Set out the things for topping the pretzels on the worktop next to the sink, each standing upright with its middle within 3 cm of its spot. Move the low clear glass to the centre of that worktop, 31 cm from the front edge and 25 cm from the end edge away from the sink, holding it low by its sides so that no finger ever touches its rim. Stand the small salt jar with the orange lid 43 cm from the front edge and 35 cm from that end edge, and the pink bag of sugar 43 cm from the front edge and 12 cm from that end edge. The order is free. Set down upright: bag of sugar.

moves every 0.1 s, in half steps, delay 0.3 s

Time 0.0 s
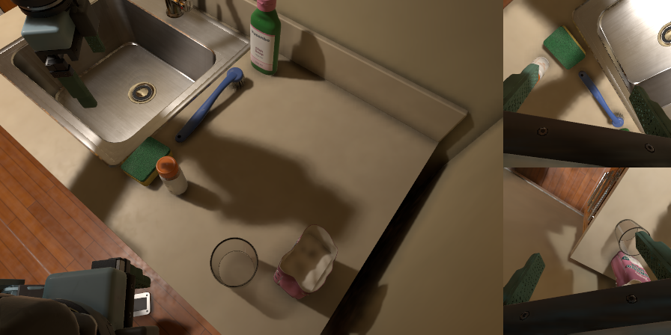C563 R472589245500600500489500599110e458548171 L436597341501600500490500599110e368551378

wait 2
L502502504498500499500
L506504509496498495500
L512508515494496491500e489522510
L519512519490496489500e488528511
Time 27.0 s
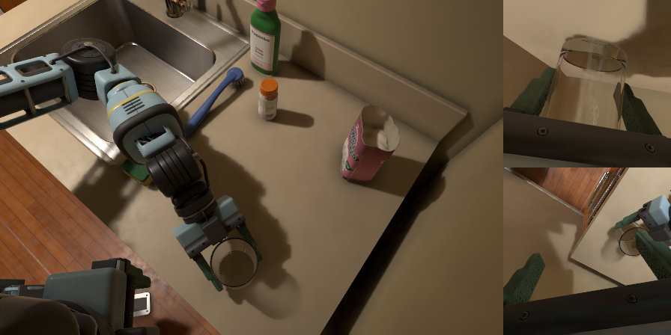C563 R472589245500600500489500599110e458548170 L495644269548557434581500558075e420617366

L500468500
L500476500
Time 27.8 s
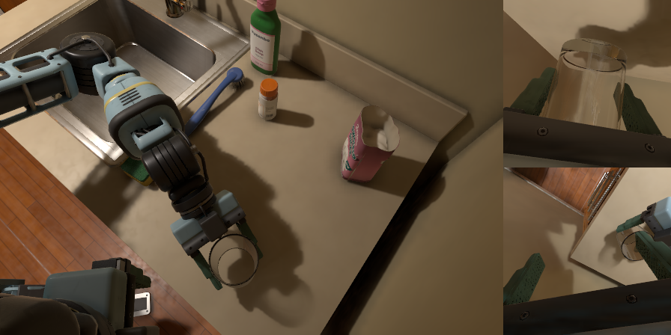C563 R472589245500600500489500599110e458548171 L495638269548558434581500558075e421614366

L525500565498472499500
L532500581500466500500
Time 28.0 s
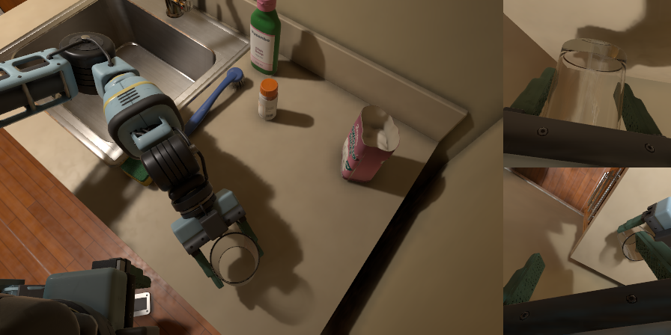C563 R472589245500600500489500599110e458548171 L496638271550558435579500561075e421614366

L534498589500466500500
L534496597500466500500
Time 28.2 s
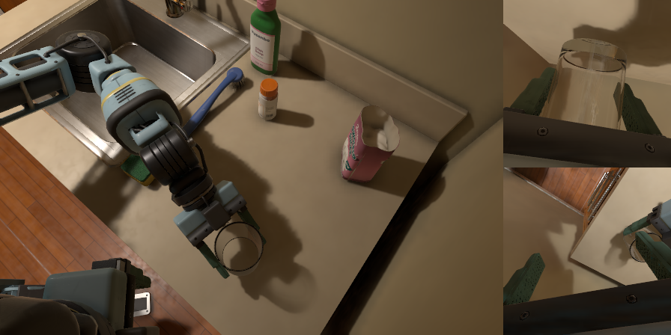C563 R472589245500600500489500599110e458548170 L499638279557557441572500570075e417614369

L535498599500464500500e474486519
L536500598501464498500
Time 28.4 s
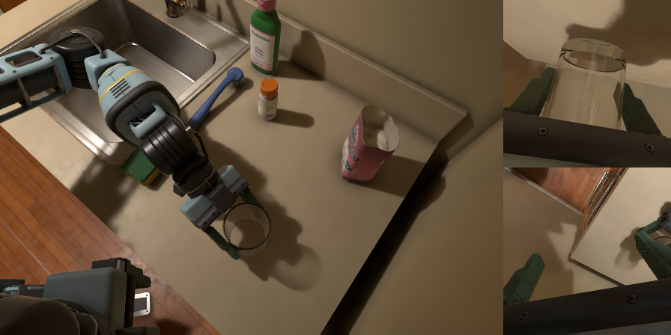C563 R472589245500600500489500599110e458548170 L503638288564557449562500578075e414614372

L534502594501466498500
L531506587502466501500
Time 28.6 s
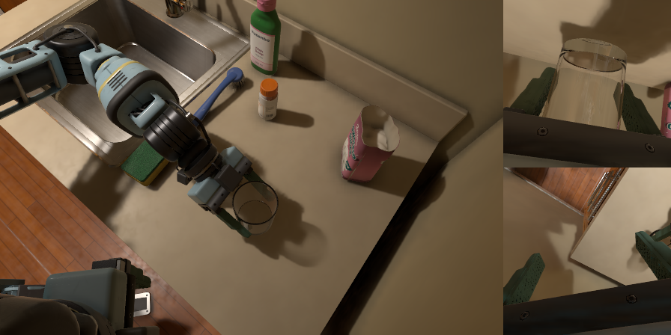C563 R472589245500600500489500599110e458548170 L507638299570557458551501586075e411612374

L525508577500466500500
L519512564500470500500
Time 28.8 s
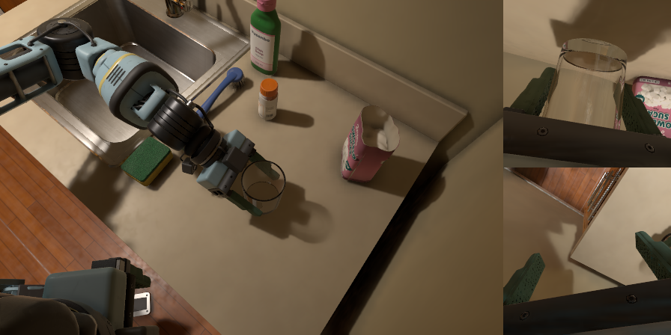C563 R472589245500600500489500599110e458548170 L511639310575557468539500592075e408612375

L514518549500478500500
L510518530501488498500
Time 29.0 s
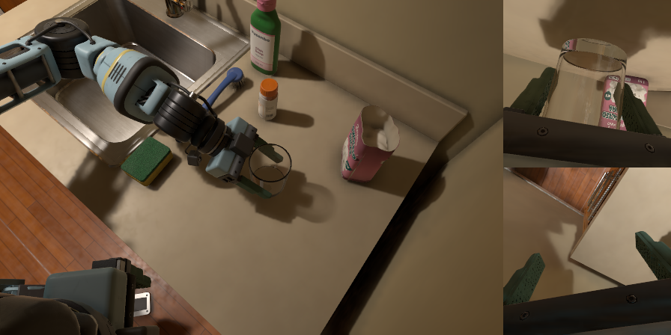C563 R472589245500600500489500599110e458548170 L514639318579557477527500596075e407613375

L503518514501494498500
L502510504
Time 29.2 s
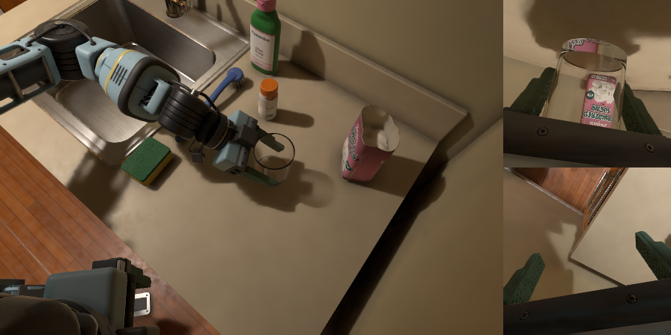C563 R472589245500600500489500599110e458548170 L515641323580557483520500598075e407613375

L500502500
hold
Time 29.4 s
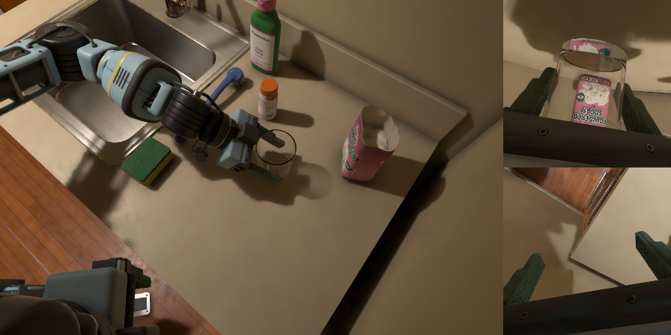C563 R472589245500600500489500599110e458548170 L516643325581557486517500599075e407614375

hold
L500502500502500501519
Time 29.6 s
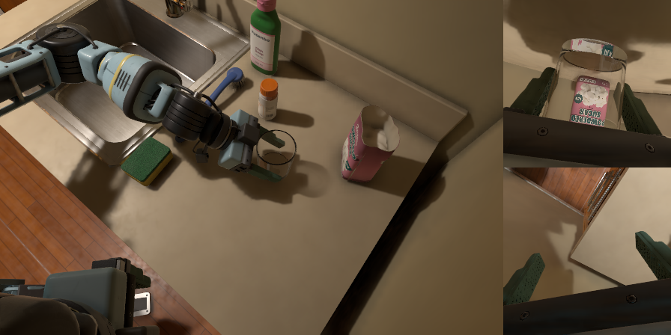C563 R472589245500600500489500599110e458548170 L516644326581557487516500599075e407615375

hold
hold
hold
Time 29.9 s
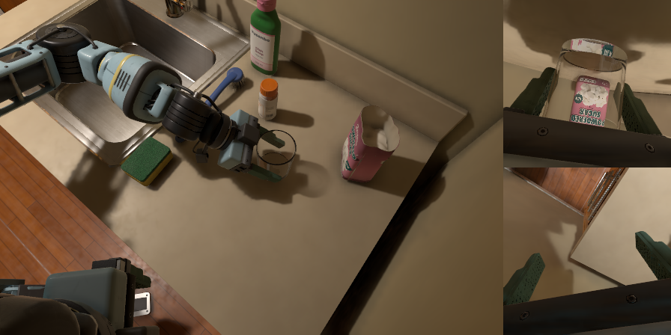C563 R472589245500600500489500599110e458548170 L516644326581557487516500599078e407615375

L493494500500500500517
L480484502
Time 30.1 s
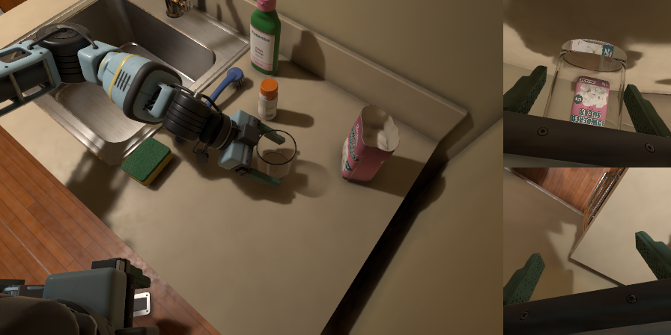C563 R472589245500600500489500599110e458548170 L516644326581557487516500599094e407615375

L461470506
L444454510
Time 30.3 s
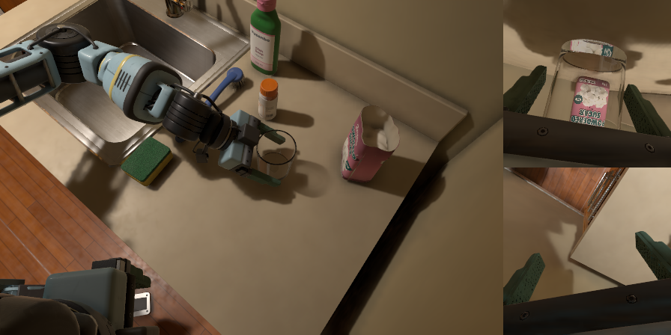C563 R472589245500600500489500599110e458548170 L516644326581557487516499599100e407615375

L437440510
L437432510
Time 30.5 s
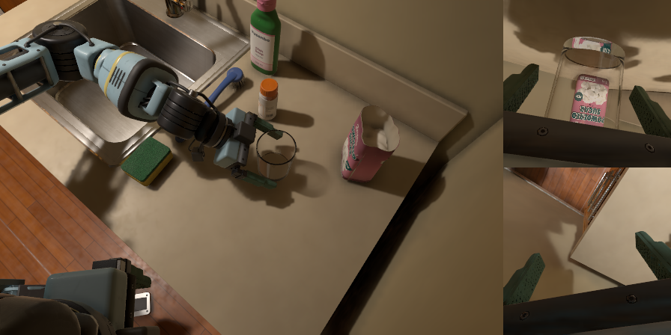C563 R472589245500600500489500599110e458548171 L512641326581557487516499599110e403613377

L443426509
L451420507e462450519
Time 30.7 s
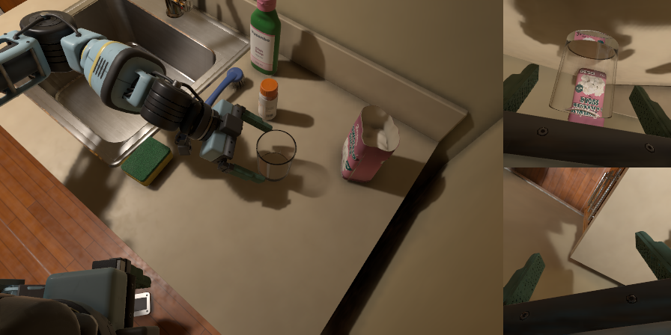C563 R472589245500600500489500599110e458548170 L506636327581557487516499599110e401611379

L459418505497500501500
L468416506
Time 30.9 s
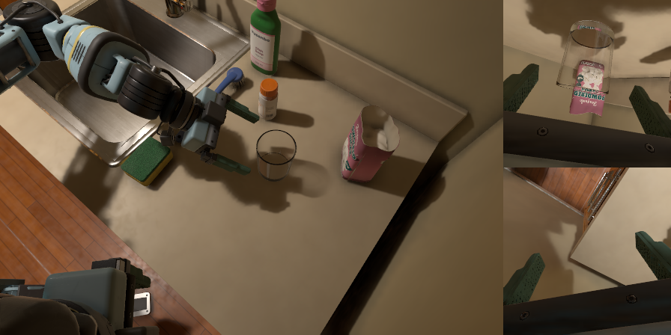C563 R472589245500600500489500599110e458548170 L498626329581557487516499599110e393604383

L479430503
L488448500
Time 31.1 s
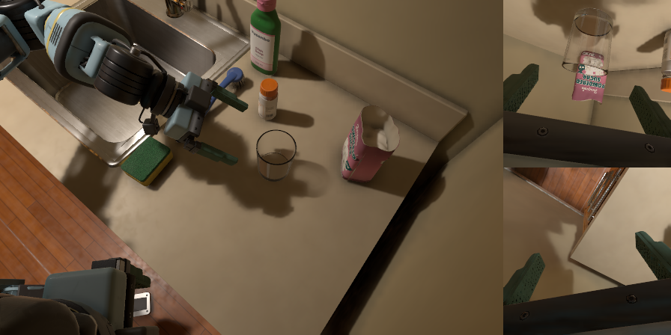C563 R472589245500600500489500599110e458548170 L494619329581557487516499599110e391601384

L496470500
hold
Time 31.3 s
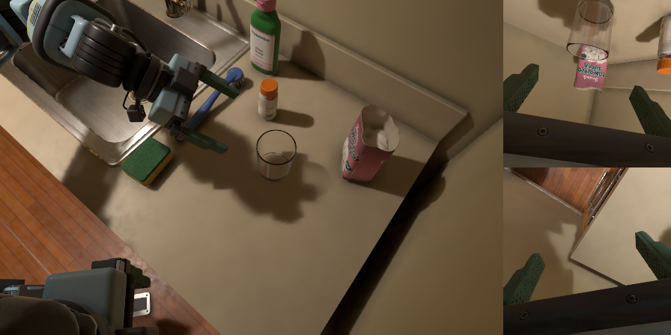C563 R472589245500600500489500599110e458547170 L491609330581557487516500599110e388596385

L500498500
L500500500
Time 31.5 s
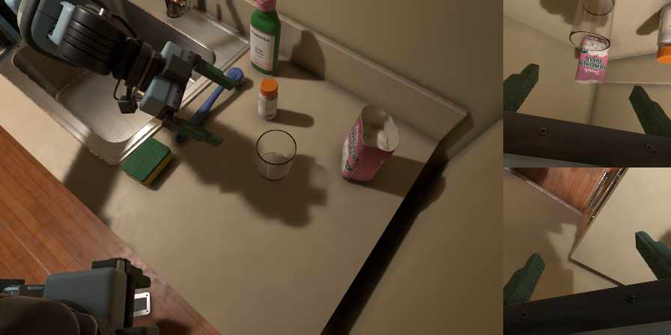C563 R472589245500600500489500599110e458547170 L490606330581557487516500599110e389596385

hold
hold
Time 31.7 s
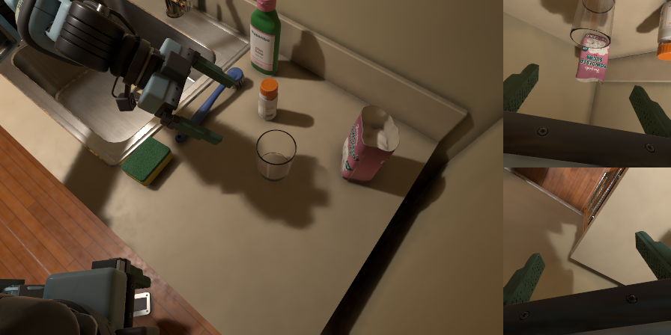C563 R472589245500600500489500599110e458547170 L490605330581557487516500599110e389595385

hold
hold
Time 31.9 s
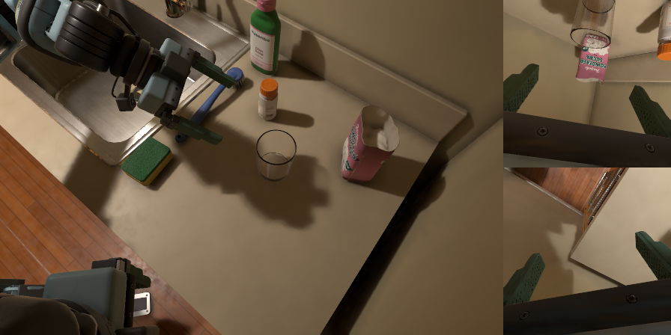C563 R472589245500600500489500599110e458547170 L490605330581557487516500599110e389595385

hold
hold
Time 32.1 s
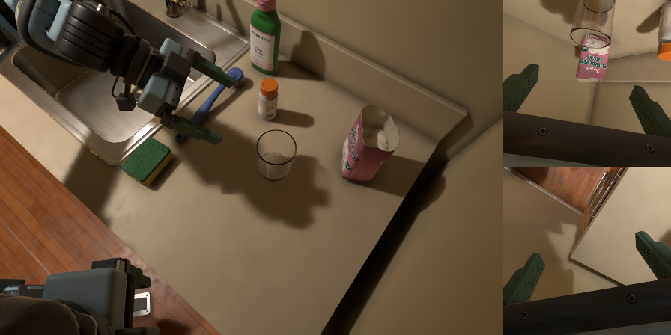C563 R472589245500600500489500599110e458547170 L490605330581557487516500599110e389595385

hold
hold
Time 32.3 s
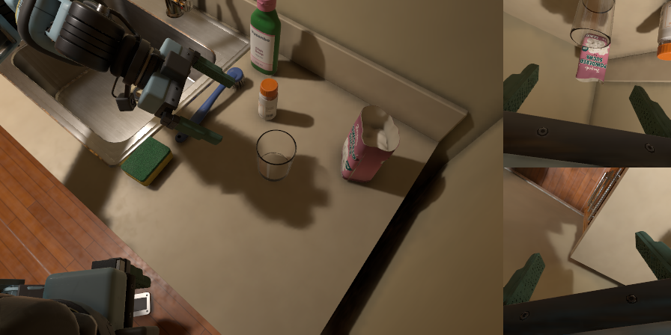C563 R472589245500600500489500599110e458547170 L490605330581557487516500599110e389595385

done
